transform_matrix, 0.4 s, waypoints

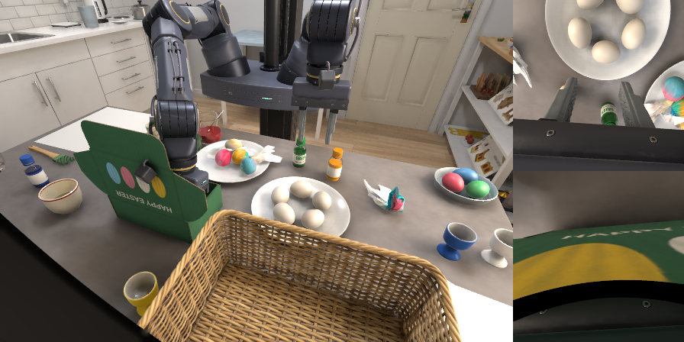R 673 43 25, 22 0 -97, -1 -100 0, 51. L 462 277 171, 5 1 -100, 14 -99 0, 47. Base. Camera 988 353 454, -75 -31 -59, -38 93 -1
right matrix: 0.975 -0.005 0.222 0.673 -0.005 -1.000 0.000 0.043 0.222 -0.001 -0.975 0.025; gripper: 0.051
left matrix: 0.989 0.138 0.053 0.462 0.138 -0.990 0.007 0.277 0.054 0.000 -0.999 0.171; gripper: 0.047
base: 0.000 0.000 0.000

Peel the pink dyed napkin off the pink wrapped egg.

right matrix: 0.974 0.005 0.226 0.663 0.005 -1.000 0.000 0.043 0.226 0.001 -0.974 0.056
left matrix: 0.988 0.142 0.052 0.462 0.142 -0.990 0.011 0.277 0.053 -0.004 -0.999 0.171
base: 0.000 0.000 -0.001
